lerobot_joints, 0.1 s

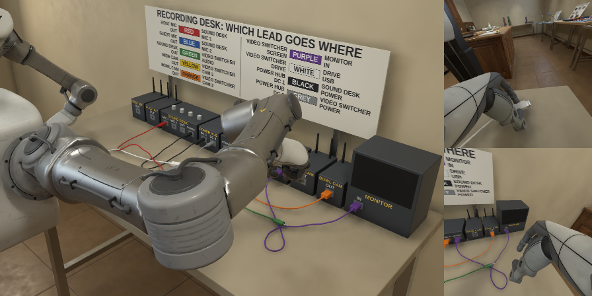R joints 124 119 -120 122 -105 55 -100, 499 -443 1092, 27 33 -91, 77 -64 0, 10, tips 17 32 122, 18 69 124, 7 47 80, -11 43 71. L joints 88 77 -125 87 -68 90 38, 408 522 879, -12 41 -91, 96 28 0, 2, tips 18 -38 122, 19 -64 123, 7 -48 68, -11 -47 60. Torso joints 700. Base. Camera -238 -936 1609, 65 60 -45, 68 -73 0
{"right_j1.pos": 124.4, "right_j2.pos": 118.9, "right_j3.pos": -119.8, "right_j4.pos": 122.1, "right_j5.pos": -105.3, "right_j6.pos": 55.2, "right_j7.pos": -99.5, "right_grip.pos": 10, "right_thumb_x.pos": 16.6, "right_thumb_y.pos": 32.1, "right_thumb_z.pos": 122.2, "right_index_x.pos": 18.5, "right_index_y.pos": 69.0, "right_index_z.pos": 123.8, "right_middle_x.pos": 7.2, "right_middle_y.pos": 47.4, "right_middle_z.pos": 79.7, "right_ring_x.pos": -10.7, "right_ring_y.pos": 43.4, "right_ring_z.pos": 71.2, "left_j1.pos": 87.5, "left_j2.pos": 77.3, "left_j3.pos": -125.2, "left_j4.pos": 86.9, "left_j5.pos": -68.0, "left_j6.pos": 90.3, "left_j7.pos": 37.9, "left_grip.pos": 2, "left_thumb_x.pos": 17.6, "left_thumb_y.pos": -37.6, "left_thumb_z.pos": 121.6, "left_index_x.pos": 18.8, "left_index_y.pos": -64.3, "left_index_z.pos": 123.1, "left_middle_x.pos": 7.1, "left_middle_y.pos": -48.3, "left_middle_z.pos": 67.8, "left_ring_x.pos": -10.8, "left_ring_y.pos": -46.8, "left_ring_z.pos": 60.4, "t1.pos": 699.8, "forward.pos": 0.0, "left.pos": 0.0, "turn_left.pos": 0.0}

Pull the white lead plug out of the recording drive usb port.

{"right_j1.pos": 124.4, "right_j2.pos": 118.8, "right_j3.pos": -119.8, "right_j4.pos": 122.1, "right_j5.pos": -105.3, "right_j6.pos": 55.2, "right_j7.pos": -99.5, "right_grip.pos": 9, "right_thumb_x.pos": 17.1, "right_thumb_y.pos": 32.0, "right_thumb_z.pos": 122.2, "right_index_x.pos": 18.4, "right_index_y.pos": 69.0, "right_index_z.pos": 123.8, "right_middle_x.pos": 7.1, "right_middle_y.pos": 47.5, "right_middle_z.pos": 79.8, "right_ring_x.pos": -10.7, "right_ring_y.pos": 43.3, "right_ring_z.pos": 71.6, "left_j1.pos": 87.1, "left_j2.pos": 78.1, "left_j3.pos": -125.4, "left_j4.pos": 85.9, "left_j5.pos": -68.3, "left_j6.pos": 90.3, "left_j7.pos": 36.6, "left_grip.pos": 0, "left_thumb_x.pos": 18.1, "left_thumb_y.pos": -57.6, "left_thumb_z.pos": 113.5, "left_index_x.pos": 22.6, "left_index_y.pos": -45.3, "left_index_z.pos": 112.2, "left_middle_x.pos": 7.1, "left_middle_y.pos": -47.6, "left_middle_z.pos": 68.3, "left_ring_x.pos": -10.7, "left_ring_y.pos": -46.2, "left_ring_z.pos": 60.4, "t1.pos": 699.9, "forward.pos": 0.0, "left.pos": 0.0, "turn_left.pos": 0.0}
